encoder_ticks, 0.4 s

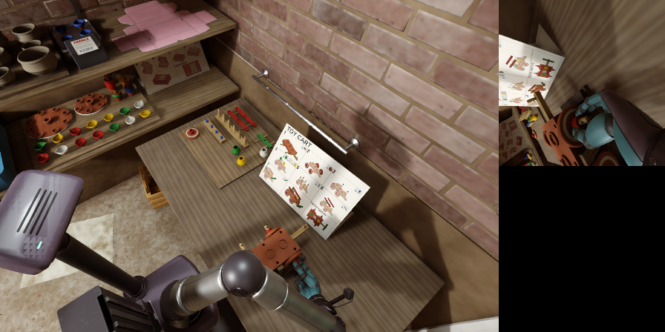R joints 32 37 -20 95 57 93 3, 452 -135 895, 1 100 -1, 47 -1 -88, 19, tips 15 28 124, 23 63 125, 6 63 125, -10 43 56, -22 42 51. Torso joints 524. Base. Camera 164 -252 1865, 34 48 -81, 81 -59 -1
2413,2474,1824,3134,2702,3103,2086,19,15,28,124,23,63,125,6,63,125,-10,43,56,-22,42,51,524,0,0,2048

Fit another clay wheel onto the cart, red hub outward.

2413,2475,1824,3133,2702,3103,2087,7,15,27,124,23,64,125,6,64,125,-10,43,56,-21,42,51,524,0,0,2048
